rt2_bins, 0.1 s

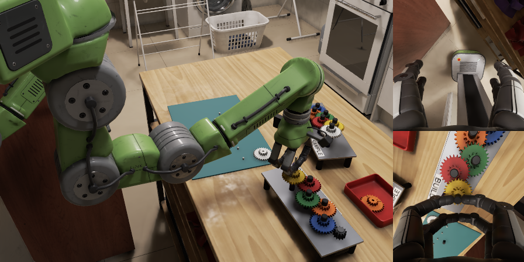R 419 -472 121, 0 0 -100, -96 28 0, 9, tips 19 -14 131, 18 12 130, -18 6 130, -18 -6 130. L 363 138 106, 0 0 -100, 0 -100 0, 126, tips 18 74 147, 18 -74 147, -18 -74 147, -18 74 147. Base. Camera -285 -589 762, 70 37 -61, 44 -90 -4

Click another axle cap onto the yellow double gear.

0 128 127 126 128 128 128 255 128 128 128 128 128 128 128 128 128 128 128 128 128 128 128 128 128 128 0 128 128 128 128 128 128 128 128 128 128 128 128 128 128 128
